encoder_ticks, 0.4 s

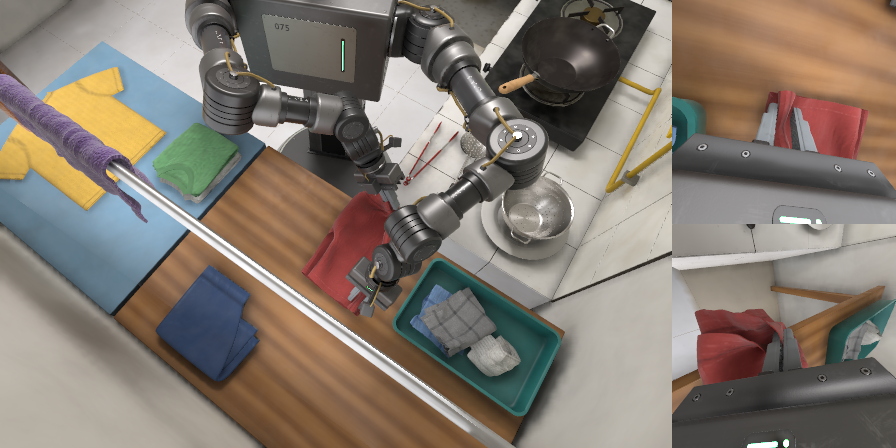R joints 105 -23 -105 97 -49 -20 -134, 388 264 823, 29 52 -81, 20 79 58, 2. L joints 103 34 -111 87 -55 9 -60, 646 225 816, 25 -28 -93, -46 -88 14, 20. Torso joints 577. Base. Camera 841 224 1751, -37 -9 -93, -22 98 -1
3243,1782,857,3146,1490,1822,523,2,3222,2436,780,3035,1427,2156,1364,20,577,0,0,2048

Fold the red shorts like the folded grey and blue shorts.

3244,1782,858,3147,1490,1822,522,0,3243,2451,779,3021,1410,2183,1342,20,577,0,0,2048
